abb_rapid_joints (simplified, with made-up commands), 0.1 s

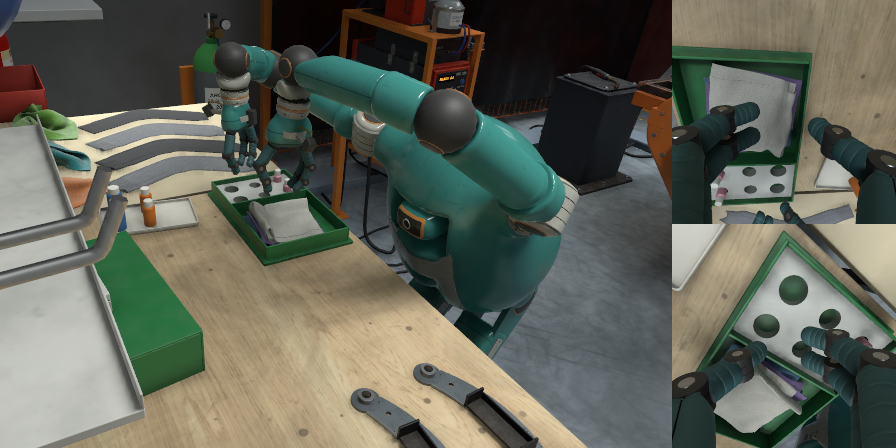R joints 101 99 -46 115 -64 107 15, 401 -334 108, -6 3 -100, -84 -54 3, 27, tips 0 -23 145, 12 22 147, -12 22 147. L joints 153 29 -88 81 -57 85 76, 426 -126 154, 8 -6 -99, 99 -12 9, 39, tips 0 29 145, 12 -28 146, -12 -28 146. Torso joints 373. Base. Camera 978 697 654, -56 -66 -51, -79 61 7
T_ROB_R: MoveAbsJ [100.6,99.4,-46.0,115.1,-63.9,106.6,15.0], v10, fine, tool0;
T_ROB_R: g_MoveTo 27.5;
T_ROB_R: Set_thumb [0.0,-22.7,145.4];
T_ROB_R: Set_index [11.5,21.8,146.7];
T_ROB_R: Set_middle [-11.5,21.8,146.6];
T_ROB_L: MoveAbsJ [153.4,28.8,-87.6,80.7,-57.2,84.9,75.6], v10, fine, tool0;
T_ROB_L: g_MoveTo 39.4;
T_ROB_L: Set_thumb [0.0,28.9,145.5];
T_ROB_L: Set_index [11.5,-27.8,146.4];
T_ROB_L: Set_middle [-11.5,-27.6,146.4];
Set_torso [372.6];
Set_base [0.0,0.0,0.0];

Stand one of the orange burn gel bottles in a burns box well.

T_ROB_R: MoveAbsJ [100.7,95.8,-46.3,108.7,-69.0,108.1,10.6], v300, fine, tool0;
T_ROB_R: g_MoveTo 30.9;
T_ROB_R: Set_thumb [0.0,-24.9,145.4];
T_ROB_R: Set_index [11.5,23.4,146.7];
T_ROB_R: Set_middle [-11.5,22.7,146.6];
T_ROB_L: g_MoveTo 39.3;
T_ROB_L: Set_thumb [0.0,28.2,145.4];
T_ROB_L: Set_index [11.5,-27.3,146.3];
T_ROB_L: Set_middle [-11.5,-27.7,146.3];
